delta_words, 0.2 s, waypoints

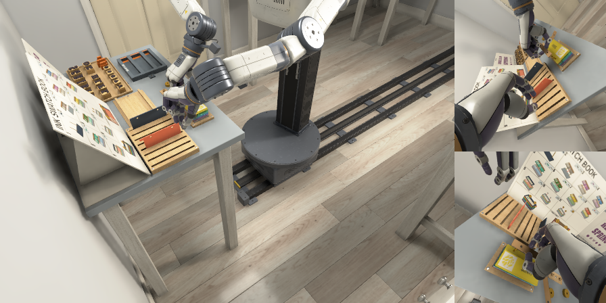R -175 583 811, 3 100 -5, -83 0 -56, 5, tips 18 32 107, 19 58 109, 6 45 63, -10 43 56, -22 42 51. L -158 529 625, -32 95 -8, 53 11 -84, 13, tips 15 -33 124, 23 -61 125, 7 -61 126, -10 -40 66, -21 -39 59. Base. Camera 1467, -5 72 69, 100 6 0

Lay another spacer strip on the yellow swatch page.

R right 1 down 10 cw 1 close 5t501508496i500492496m500499501r500500500l501499501 L left 1 away 1 tipaway 0 close 1t500499500i500500500r500500500l500500500 B499500500
